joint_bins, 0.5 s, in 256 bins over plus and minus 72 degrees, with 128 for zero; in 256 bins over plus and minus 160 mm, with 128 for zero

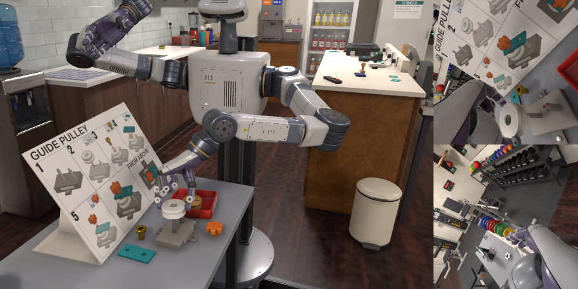R joints 115 51 -67 120 -116 92 -16, 536 -161 485, 76 62 -20, 52 -76 -38, 96, tips 15 -12 123, 21 106 124, 4 106 125, -13 107 122, -28 104 102. L joints 78 31 -73 87 75 -57 -30, 656 58 107, 39 9 -92, -24 97 0, 34, tips 15 -13 124, 15 -80 125, 6 -45 63, -10 -42 56, -22 -41 51. Torso joints 617. Camera 1271 385 553, -87 -31 -39, -33 94 0

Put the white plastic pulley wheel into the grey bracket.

128 128 128 128 128 128 128 255 128 128 128 128 128 128 128 128 128 128 128 128 128 128 128 126 128 128 131 127 129 129 50 128 128 128 128 128 128 128 128 128 128 128 128 128 128 128 128
